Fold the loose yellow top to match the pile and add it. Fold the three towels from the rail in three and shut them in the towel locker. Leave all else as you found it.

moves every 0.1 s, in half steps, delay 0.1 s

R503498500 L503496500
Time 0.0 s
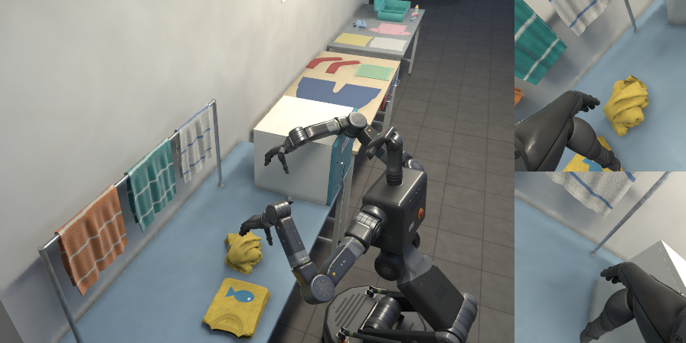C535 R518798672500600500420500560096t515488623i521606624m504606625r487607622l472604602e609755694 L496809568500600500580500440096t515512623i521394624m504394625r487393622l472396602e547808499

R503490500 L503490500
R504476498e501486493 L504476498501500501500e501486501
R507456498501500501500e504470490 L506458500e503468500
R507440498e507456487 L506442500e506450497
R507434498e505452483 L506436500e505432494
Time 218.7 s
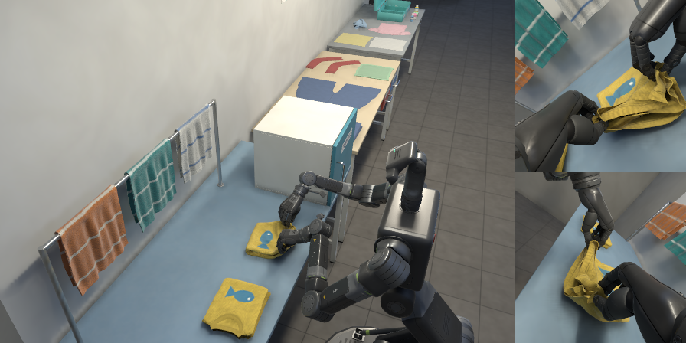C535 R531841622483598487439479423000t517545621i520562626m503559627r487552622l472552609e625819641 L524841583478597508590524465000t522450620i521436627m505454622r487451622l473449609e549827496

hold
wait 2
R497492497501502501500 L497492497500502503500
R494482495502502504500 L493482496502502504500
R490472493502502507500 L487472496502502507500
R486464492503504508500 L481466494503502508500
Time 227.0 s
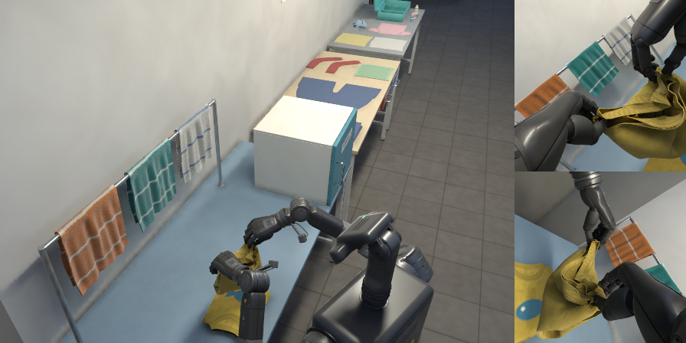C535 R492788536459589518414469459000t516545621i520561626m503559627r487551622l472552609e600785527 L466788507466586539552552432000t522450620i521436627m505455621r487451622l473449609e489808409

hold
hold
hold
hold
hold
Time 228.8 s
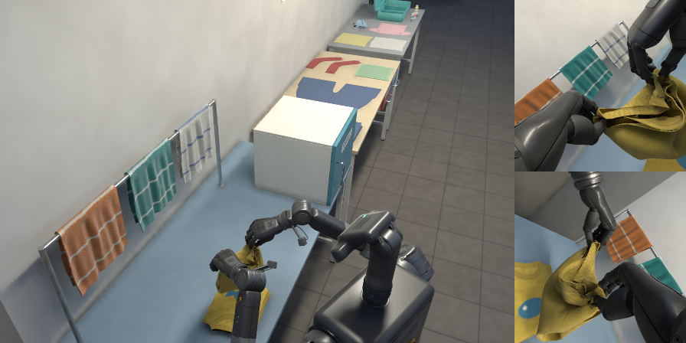C535 R493790535461590521410468469000t516545621i520561626m503559627r487551622l472552609e601786526 L466789510469586541545551426000t522450620i521436627m505455621r487451622l473449609e483805408

R507506490497526500500 L496508521497528497500
R507508490497526500500 L495508523497526497500
R507508490497526500500 L495506523499526499500
R507510490496526499500 L497510524497526500500
R507508490496526499500 L495510523497528500500
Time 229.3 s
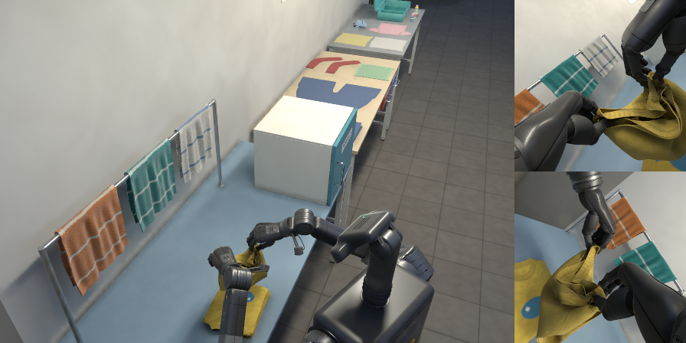C535 R495792534466590526406468490000t516545621i520561626m503559627r487551622l472552609e602791522 L466792516479587544528548417000t522450620i521436627m505455620r487451622l473449609e475800406

R507508490496526499500 L496510521496526499500
R508508491499526499500 L495508523497526497500
R507510490499526499500 L498508523496526499500
R508510491499526499500i499471487 L497508524497526500500
R507510490496526499500 L495508523497526500500
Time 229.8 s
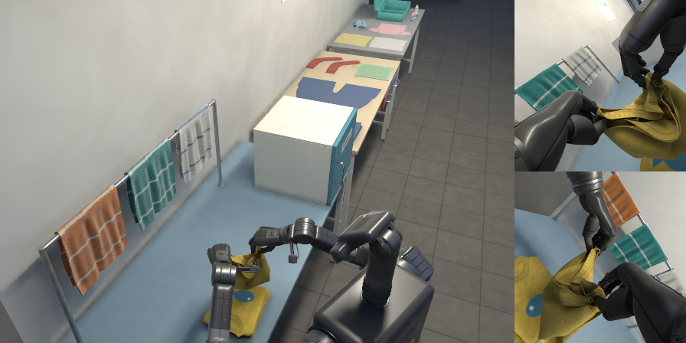C535 R497795532473591530406469511000t515545621i520561626m503559627r487551622l472552609e600796518 L465795522490589544510545411000t522449620i521436627m505456620r487451622l473449609e468794407

R505508491496526499500r500499500 L495508523499526499500
R505508491497526500500t505534479 L495508523497526497500i498533485
R507508490497528500500 L497508524497526497500
R508508491497528500500 L497508524497526500500
R507508493496526499500 L498508526497526500500
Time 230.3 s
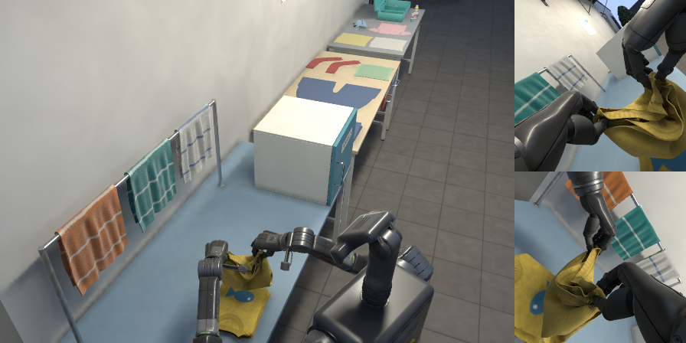C535 R498798531480593532411470533000t516544621i523560626m503559627r487551622l472552609e597800512 L464798528500590543491543410000t522449620i521436627m505456620r487451622l473449609e463787411

R507510493497526497500 L497508524497528500500
R508510491497526497500 L497508524497528497500
R507508490497526500500t505535478r500498500 L498508523499526499500
R507506493497524500500 L498506523497524500500
R507506493497522500500 L499506521497522500500e507468542
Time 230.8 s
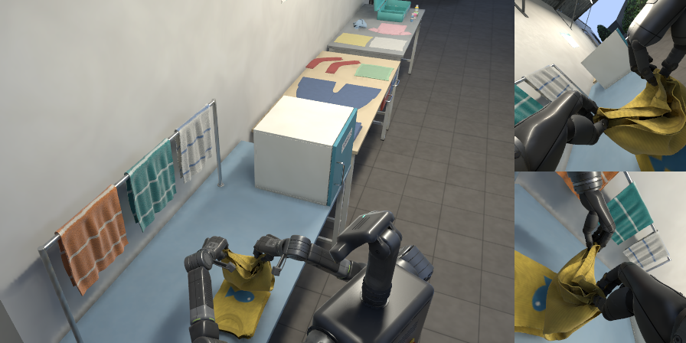C535 R500800529488594533420472552000t516544622i523560626m503559627r487551622l472552609e592804507 L463801534510591539471541413000t522449620i521436627m505456620r487451622l473449609e463781420

R505506494499518499500m502483492 L499502516497516500500
R504504496499512499500 L499502510500512500500
R503500497500506500500 L502500504500508500500
Rm499482491
Rt505535478
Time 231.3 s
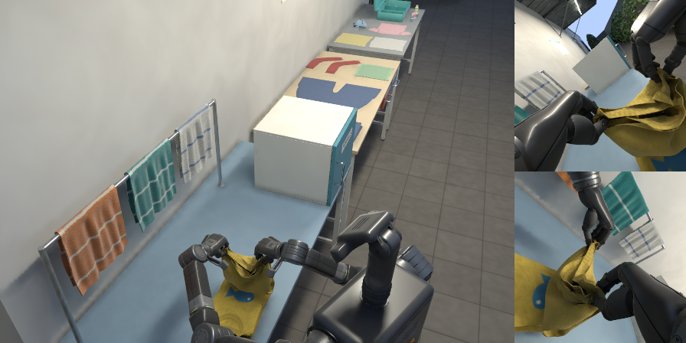C535 R501802529492594533426473561001t516544622i523560626m507560627r487550622l472552609e589805504 L463802538515592537462539417000t522449620i521436627m505456620r487451622l473449609e465775427

hold
hold
hold
hold
hold
R503498500
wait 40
R499504504 L500502500500498500500
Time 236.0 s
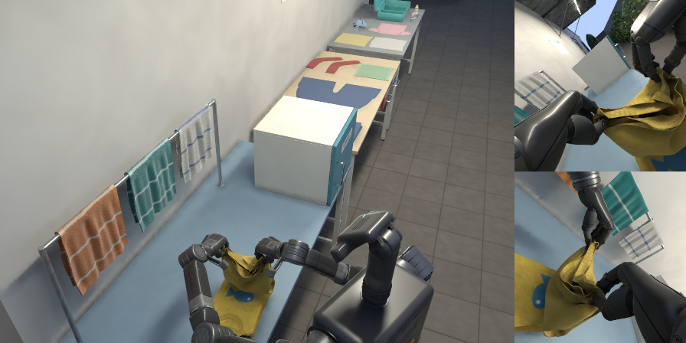C535 R501802529492594533426473561001t516544622i523560626m506560627r487550622l472552609e589805504 L463802538515592537462539416000t522449620i521436627m505456620r487451622l473449609e465775427

R496510510499498499500 L496510502499496501500
R493520516497494500500 L490520505496492502500
R489524517496490502500 L486524506496490502500
R491528516496490502500 L487526505496490502500
R490528510496490502500 L490530499496490502500
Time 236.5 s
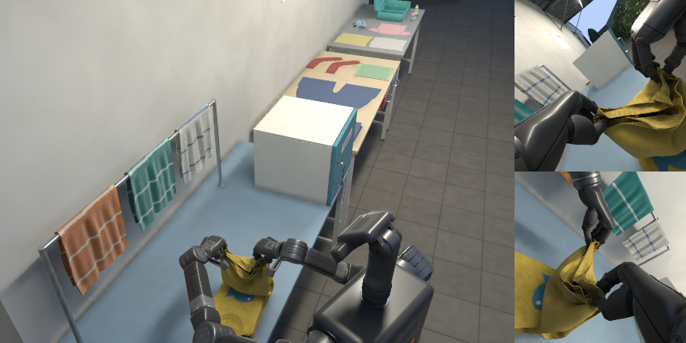C535 R499806532491595530423474558001t516544622i523560626m506560627r487550622l472552609e591805505 L461806539512593535466537414000t522449620i521436627m505456620r487451622l473449609e466776428

R493528496496494502500 L493530490496494502500
R494526483496500502500 L494526483
R491524469 L491522475497502503500
R487524461497504500500 L489522468497504503500
R486524457497504500500 L488524464496506502500
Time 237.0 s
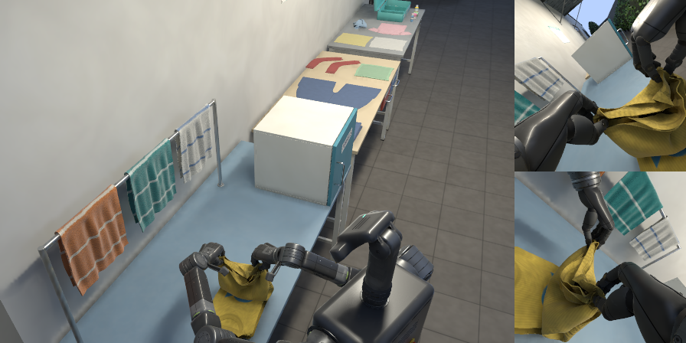C535 R497813529489596527422475557001t516544622i523560626m506560627r487550622l472552609e592807503 L458813536510594533468534412000t522449620i521436627m505456620r487451622l473449609e466778426

R487524458496504502500 L489524462
R489524462 L489522465497504500500
R490524464496502502500 L492524468496502502500
R490524464496502502500 L491524469494502500500
R490524466496502502500e497502494 L491524469494502500500
